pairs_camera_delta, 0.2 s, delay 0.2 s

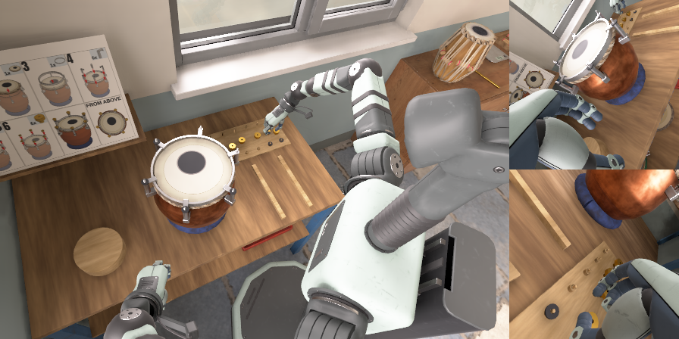R 71 -151 1222, -13 55 83, -83 39 -39, 13, tips 14 21 90, 14 58 91, 5 36 62, -8 34 55. L -192 252 634, -10 54 84, 9 84 -53, 43, tips 13 -12 105, 20 -67 105, 5 -67 105, -8 -34 55. Base. Camera 1012, 13 -54 -83

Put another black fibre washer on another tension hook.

R: position x=+1 y=+19 z=+36 rotation rx=+0.2 ry=+0.0 rz=+0.1 thumb thumb_x=+0 thumb_y=+0 thumb_z=+0 index index_x=+0 index_y=+0 index_z=+0 middle middle_x=+0 middle_y=+0 middle_z=+0 ring ring_x=+0 ring_y=+0 ring_z=+0 | L: position x=+0 y=+0 z=+0 rotation rx=+0.1 ry=+0.1 rz=+0.0 grip=-1 thumb thumb_x=+0 thumb_y=+0 thumb_z=+0 index index_x=+0 index_y=+0 index_z=+0 middle middle_x=+0 middle_y=-1 middle_z=+0 ring ring_x=+0 ring_y=+0 ring_z=+0
